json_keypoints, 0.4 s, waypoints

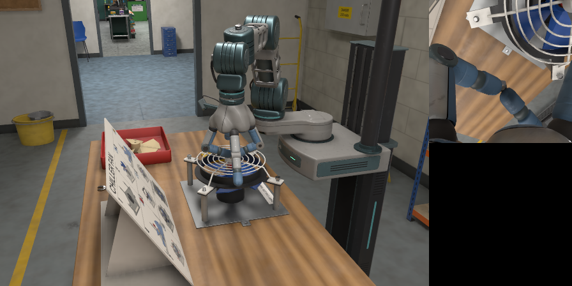R 466 334 189, -3 -2 -100, -98 20 2, 5, tips 0 -11 127, 126 0 136, 0 12 128, -124 0 138. Base. Camera 723 1159 597, -23 -90 -38, -97 25 -1
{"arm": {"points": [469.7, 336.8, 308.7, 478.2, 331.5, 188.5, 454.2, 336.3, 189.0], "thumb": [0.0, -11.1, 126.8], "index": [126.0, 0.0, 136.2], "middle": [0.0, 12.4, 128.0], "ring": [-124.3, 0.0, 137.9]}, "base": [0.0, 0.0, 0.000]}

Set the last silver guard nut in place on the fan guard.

{"arm": {"points": [536.2, 306.8, 258.0, 541.8, 302.9, 137.8, 521.8, 301.8, 138.6], "thumb": [0.0, -7.4, 123.9], "index": [125.6, 0.0, 136.4], "middle": [0.0, 5.9, 122.2], "ring": [-124.4, 0.0, 137.7]}}
